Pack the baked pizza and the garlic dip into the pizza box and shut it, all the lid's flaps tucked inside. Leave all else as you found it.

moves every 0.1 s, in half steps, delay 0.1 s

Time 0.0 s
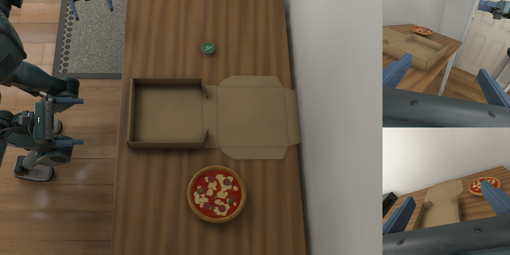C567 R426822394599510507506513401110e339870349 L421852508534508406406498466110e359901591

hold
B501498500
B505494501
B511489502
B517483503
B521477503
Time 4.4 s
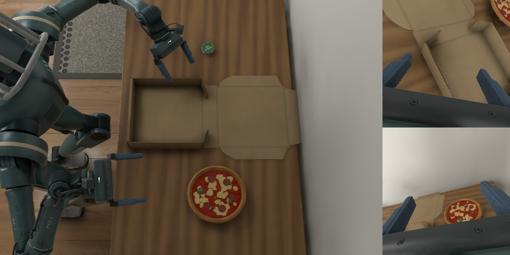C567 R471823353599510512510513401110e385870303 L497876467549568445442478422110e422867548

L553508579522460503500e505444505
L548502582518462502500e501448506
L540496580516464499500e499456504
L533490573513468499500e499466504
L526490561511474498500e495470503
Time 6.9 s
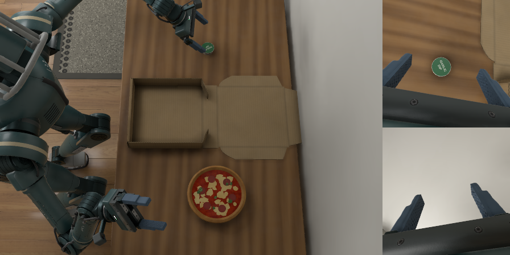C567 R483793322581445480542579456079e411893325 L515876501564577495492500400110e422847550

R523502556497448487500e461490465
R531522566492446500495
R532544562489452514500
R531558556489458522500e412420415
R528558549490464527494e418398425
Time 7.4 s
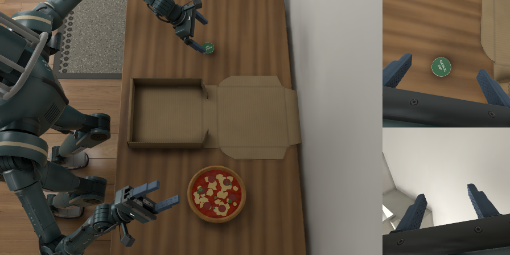C567 R490798337580444520559577478069e400887315 L515876501564577495492500400110e422847550

R520548531493476523500e434400445
R512534521494486517500e454412466
R511530517497490516500e457406470
R510528510497492514500e463406480
R507530506497492514500e474432488
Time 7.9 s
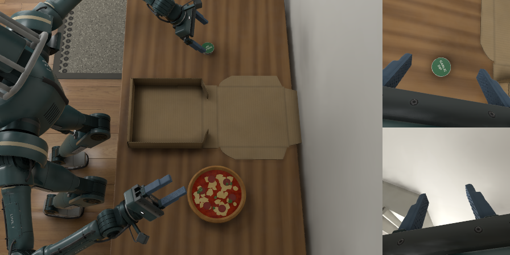C567 R495809344584460537548586483063e383862301 L515876501564577495492500400110e422847550

R507532506497492514500
R509534508499492516500
R509534508499492516500
R509536508496492518496
R509542506496492520500
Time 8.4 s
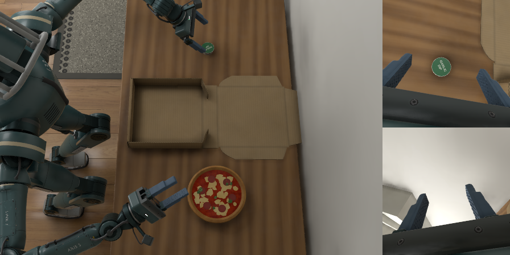C567 R496816345585470543540590484063e380851300 L515876501564577495492500400110e422847550

R508546502497494522500
R508548502497496524500
R508546502497496524500
R508546500497496522500
R506550499497496522496
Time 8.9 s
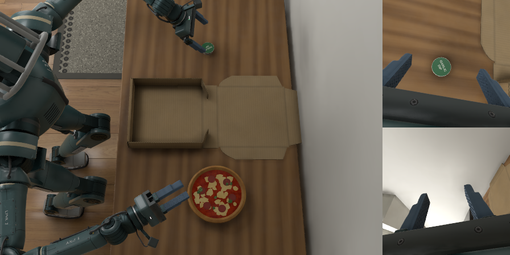C567 R499829346587491549520596482059e380850300 L515876501564577495492500400110e422847550

R506568493497500534500
R504592482496504548500
R504608472494506554497
R503618468494510554500
R502616472495512550500
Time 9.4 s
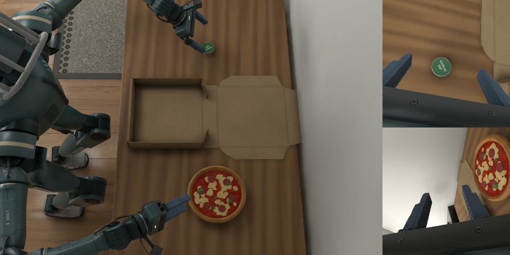C567 R500849343585522548487597479052e380849300 L515876501564577495492500400110e422847550

R506598483496508536500
R512576492498506520500
R512550501
R507528504500500502497
R503512503
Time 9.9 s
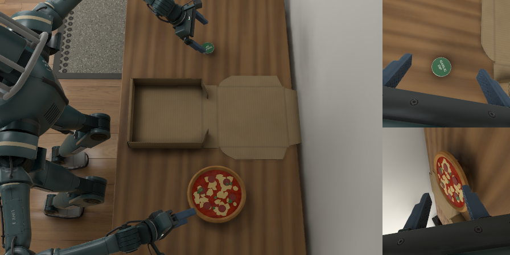C567 R502873339579547541459588478052e385851300 L515876501564577495492500400110e422847550

hold
hold
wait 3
R501506504500496500500 L500506500
R504514509500492500500 L502514500500500500497
R509526514500484500500 L504524501
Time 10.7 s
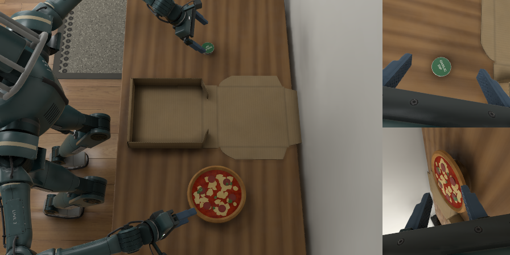C567 R503876340577547543459588477049e386851301 L515876501564577495492500400109e422847550

R512536519500478500497 L504532501500500500497
R515542524502478500500 L504540501
R519540525500482500497 L506544501500500500497
R521534525500490500500 L508544502
R522526523500496500500 L510540500500498500497
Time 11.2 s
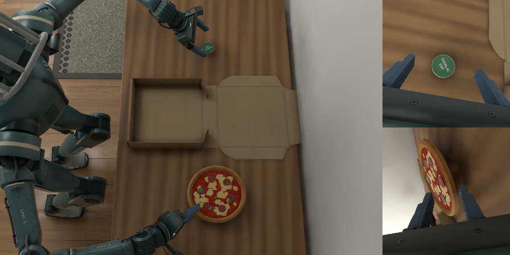C567 R506885345569547555463588471043e394854303 L517885501564577495492500400101e422851550

R519520516 L513536499
R516514512500500500497 L513532497500500500497
R509508506 L513524499
R503502503500500500497 L508518500500500500497
L504512499
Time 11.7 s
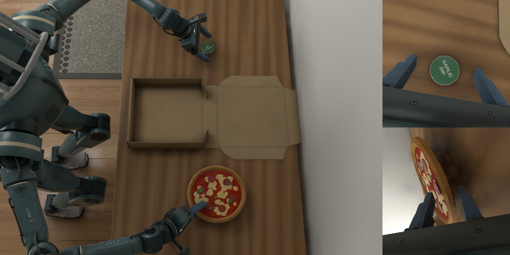C567 R511890350568547556464588470038e400856305 L520895501564577495493500400092e424855548

R500500500500500500497 L502504500500500500497
L502500500
R500500500500500500497 L500500500500500500497
hold
R500500500500500500497 L500500500500500500497
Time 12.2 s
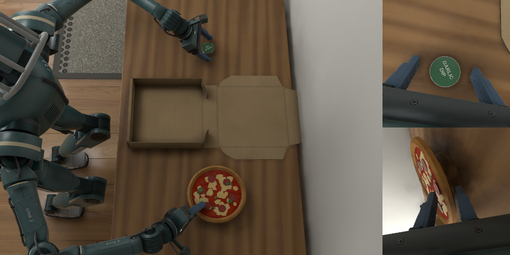C567 R511890350568547556464588470031e400856305 L521896501564577495493500400086e425855548

hold
R500498500500500500497 L500498500500500500497
R498494500500500498500 L500496500
R498490500500500498497 L500492500500500500497
R498486500503500497500 L500480500
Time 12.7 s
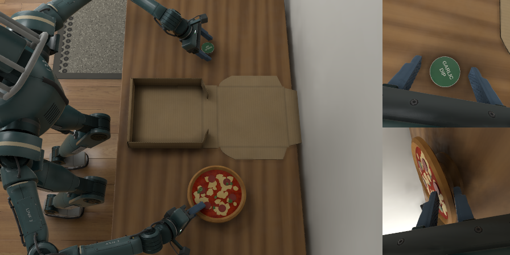C567 R511889350568547556464589470023e399856305 L521896501564577495493500400077e425855548

R498482500505500495497 L498468500500500500497
R500482498506500493500 L488450499
R500482500506500493497 L477436501500500500497
R500482500508500491500 L467430501e482470517
R502480502508500490497 L461432500500500500497e483468515
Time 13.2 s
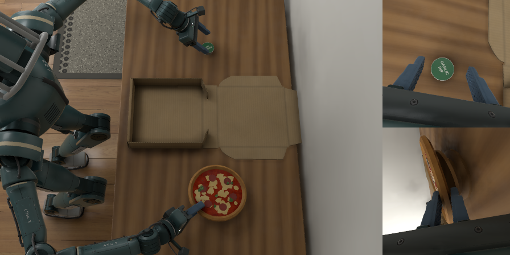C567 R511885350571540559469592475017e398856304 L517883501564577495493500400071e423852549

R502482500508500490500 L467446499
R502480500508500491497 L477464501500500500497
R502476500506500491500 L487482501
R502474502506500493497 L496496501500500500497
R502474500505500495500
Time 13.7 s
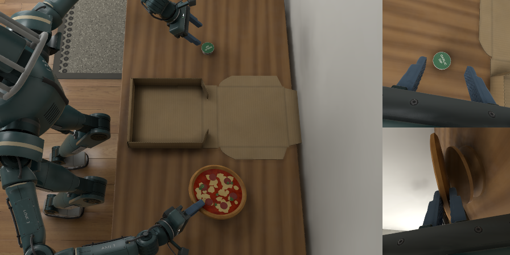C567 R511879350574529561478596481012e396858304 L510872501564576495493500400062e420846552

R502472500503500497497 L502502498500500500497
R500474502503500497500
R500482502 L500500500500500500497
hold
R500496500500500498500 L500500500500500500497
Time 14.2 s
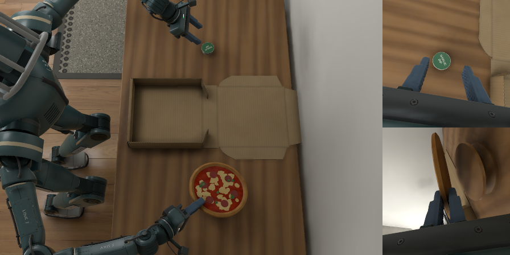C567 R511874350574526562479596483011e396857304 L511872501564576495493500400056e420846552

hold
L500500500500500500497
hold
L498500500500500500497
hold
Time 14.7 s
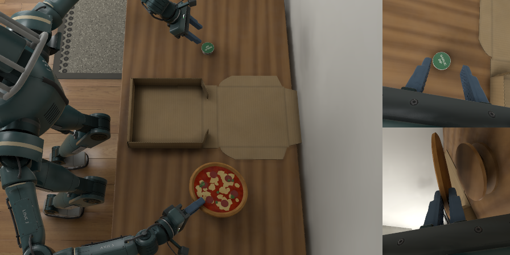C567 R511873350574526562480596483010e396857304 L511872501564576495493500400047e420846552

L500500502500500500497
hold
L500500500500500500497
hold
L500500500500500500497
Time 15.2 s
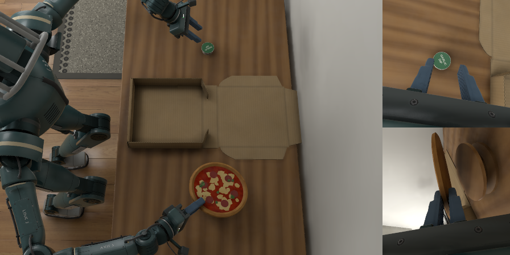C567 R511874350574526562480596483010e396857304 L511872501564576495493500400041e420846552

hold
L500500500500500500497
hold
L500500500500500500497
hold
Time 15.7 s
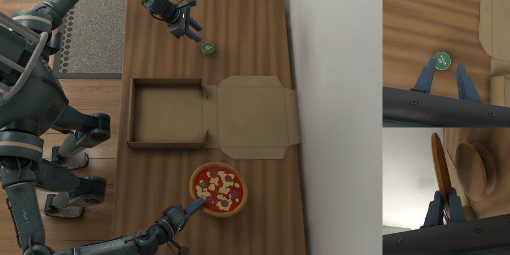C567 R511874350574526562480596483010e396857304 L511872501564576495493500400032e420846552

L500500500500500500497
hold
L498500500500500500497
hold
L500498502500500500497
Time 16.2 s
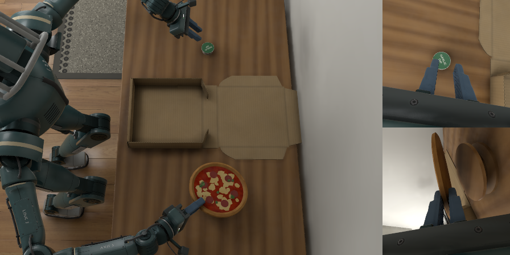C567 R511874350574526562480596483010e396857304 L511873501564576495493500400026e420846552

hold
L500500500500500500497
hold
L500500500500500500497
hold
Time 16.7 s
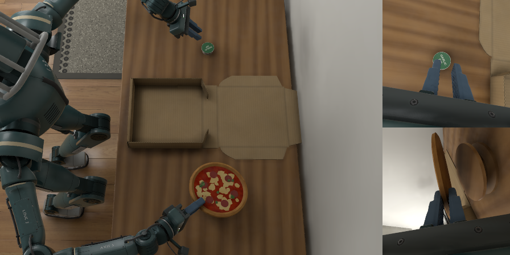C567 R511874350574526562480596483010e396857304 L511872501564576495493500400017e420846552

L500500500500500500497
hold
L500500500500500500497
hold
L498500500500500500497
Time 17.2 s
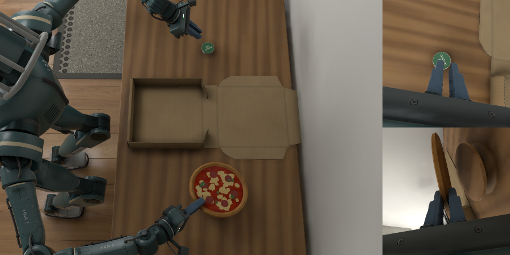C567 R511874350574526562480596483010e396857304 L511872501564577495493500400011e420846552

hold
L500500500500500500497
hold
R499496504 L500500500500500500540
R496488509 L500500500500500500540
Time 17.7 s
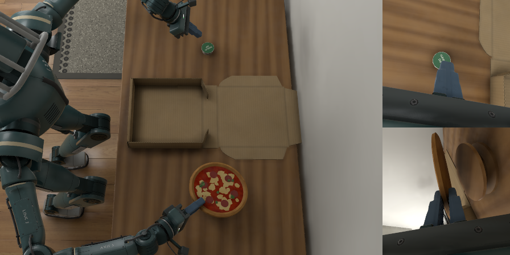C567 R511873350574526562480596483010e396857304 L511872501564577495493500400000e420846552

R487478522 L502502500500500500540
R476466544498498502500 L504504501500500500540
R465462566497496503500 L506504501500500500540
R455462584497496503500 L508504502500500500536
R449468595495494505500 L508504502
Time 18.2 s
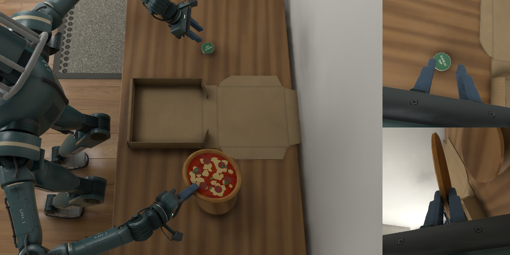C567 R505866362573529562478596481010e394853303 L512873501564577495493500400040e420847552

R446474599495494505500 L506506499
R445484603497496505500 L506506499
R445494605497496505500e521476509 L508506500
R445498605497494505500 L508504502
R445500605497496505500 L506504501
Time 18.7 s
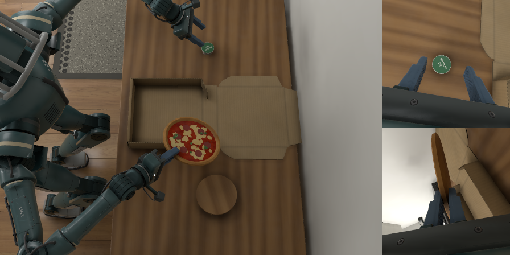C567 R490862390568537564474593474010e396847303 L514875501564577495493500400063e421847551

R445500605499496504500 L504504501
R445498603 L504504501
R449504595500498502500
R458514583e563502538
R470528563500500502500e554506536
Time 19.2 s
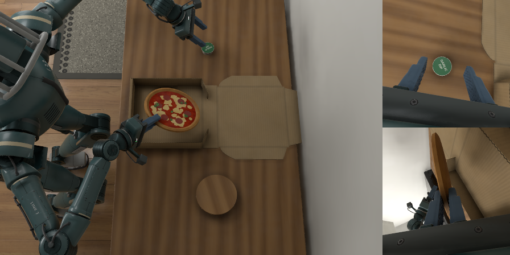C567 R476862415565541564471591471010e411845311 L515876502564577496493500400063e422848550

R483542539499500504500
R493552521497498505500
R498550510494498507500
R502540502494500507500
R502528500495500505500
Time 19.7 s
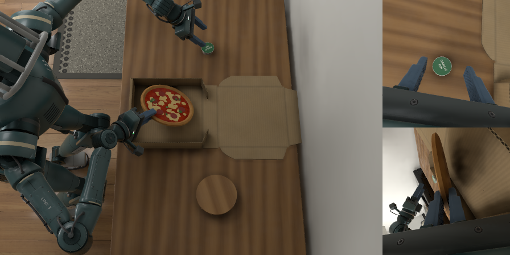C567 R472875426562547563466588467010e421850317 L515876502564577496493500400063e422847550

R500520500492500507508e507490508 Le500498500
R498514498492500509500
R498514498492500509519
R498516498490500508500
R498518500490500510519
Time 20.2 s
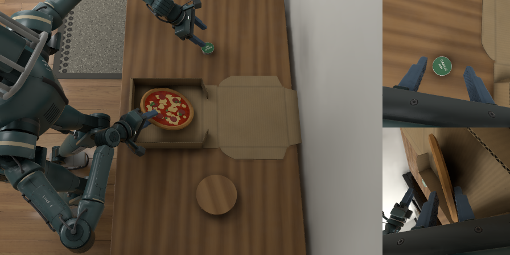C567 R472881425559556559460583461032e423848319 L515876502564577495493500400063e422847550

R498518500489500514500
R498520500486500515516
R498520500484500515500
R498520498484500515513
R498520498484500515500
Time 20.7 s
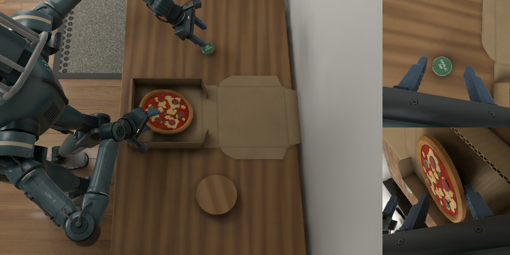C567 R471885425552568552451573452059e427845323 L515876502564577496493500400063e422847550

R497518497484500515500
R495514497484500515500e514478519
R495510495487500514500
R493506492490500510500
R491498492494500507500
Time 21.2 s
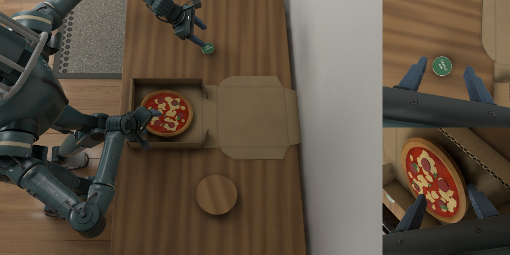C567 R470890424540582540442557442069e431840328 L515876502564577495493500400063e422847550

R490486490497500505500
R490472488498500502500
R497460485495498497500
R514454483489492494500
R540460478480484489500
